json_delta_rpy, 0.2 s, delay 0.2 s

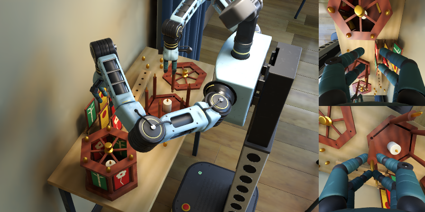R 354 -89 201, 1 0 -100, -39 92 0, 10, tips 19 -12 131, 19 14 131, -19 7 128, -19 -5 128. L 444 299 340, 0 0 -100, 100 0 0, 27, tips 18 22 131, 19 -22 131, -19 -21 131, -19 22 131. Base. Camera -65 1085 1285, 25 -64 -73, -92 -39 2

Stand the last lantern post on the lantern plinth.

{"right": {"grip": 0.00, "thumb": {"thumb_x": 0.0, "thumb_y": -1.2, "thumb_z": 0.5}, "index": {"index_x": 0.0, "index_y": 2.0, "index_z": 1.0}, "middle": {"middle_x": 0.0, "middle_y": 1.6, "middle_z": 0.8}, "ring": {"ring_x": 0.0, "ring_y": -1.6, "ring_z": 0.9}}, "left": {"grip": 0.25}}
